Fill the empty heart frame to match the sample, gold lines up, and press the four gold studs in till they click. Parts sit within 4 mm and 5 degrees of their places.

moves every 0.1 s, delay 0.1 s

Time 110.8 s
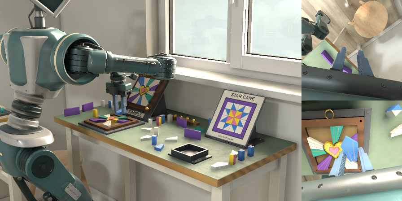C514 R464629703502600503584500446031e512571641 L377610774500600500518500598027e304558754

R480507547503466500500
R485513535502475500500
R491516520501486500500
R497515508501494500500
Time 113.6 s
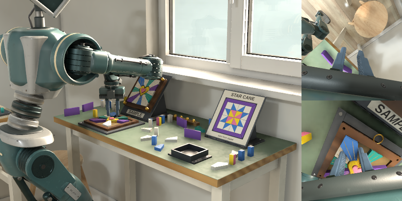C514 R456639722500600500600500491031e500574662 L377610774500600500518500598027e304558754

hold
hold
hold
hold
R501495499500502500500
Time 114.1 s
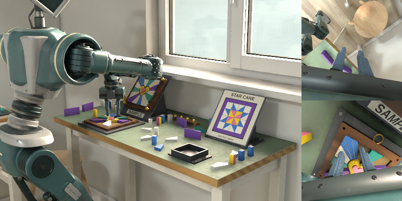C514 R456639722500600500600500491036e500574662 L377610774500600500518500598027e304558754

R503488496500505500500
R507483488500513500500
R512482479500523500496
R517488470500533500500
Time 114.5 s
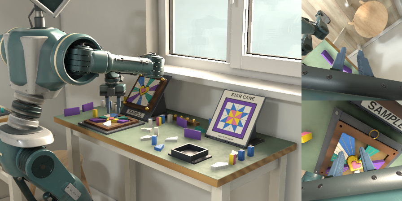C514 R457634719500600500598500482036e502572660 L377610774500600500518500598027e304558754

R522495463500541500500
R523499460500544500500
R523499460500545500500
R523500460499546500500
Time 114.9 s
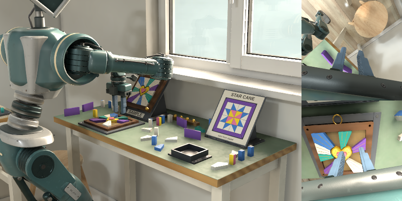C514 R464631706500600501578501438034e510572644 L377610774500600500518500598027e304558754

R523501459499546500500
R523500459499546500500
R523500459500545500500e504494449
R524500459500545500497e500494447
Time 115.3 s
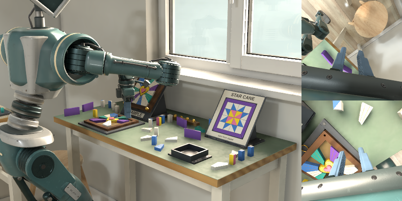C514 R476631686500600500513500401032e515573623 L377610774500600500518500598027e304558754

R524500459499546500497e496495447
R523500459499546500500
R523500460500545500500
R523500460500545500500
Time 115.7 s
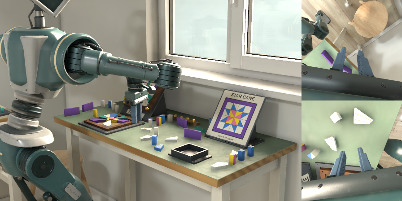C514 R486631668500600500447500415029e513570599 L377610774500600500518500598027e304557754

R523501459499546500500
R523500460499546500500
R523500459499545499500
R523500459500545499500
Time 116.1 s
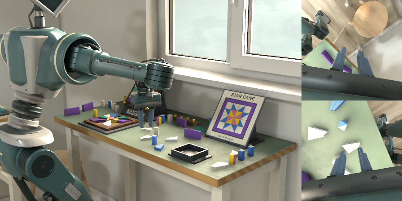C514 R496631651499600500405499469029e505565577 L377610774500600500518500598027e304557754

R523501461500544500500
R520503467499538500500
R515505474499529500500
R509508484500518500500
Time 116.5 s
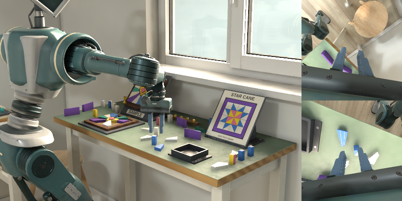C514 R504631635500600500403500526029e494559562 L377610774500600500518500598027e304557754

R504509492500509500500
R501506497
hold
R500500500
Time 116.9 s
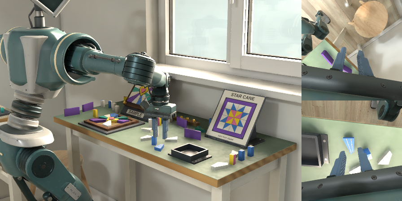C514 R508635629499600500413500549029e491558560 L377610774500600500518500598027e304557754

hold
hold
R501505499
R502510499500501500500
R501515499
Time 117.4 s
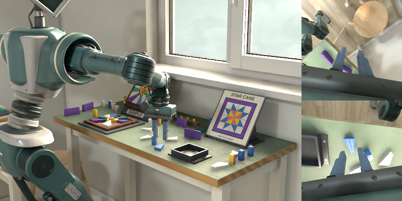C514 R508636629500600500412500548029e491558560 L377610774500600500518500598027e304557754

R500517500
R500514500
R500509500
R500505500
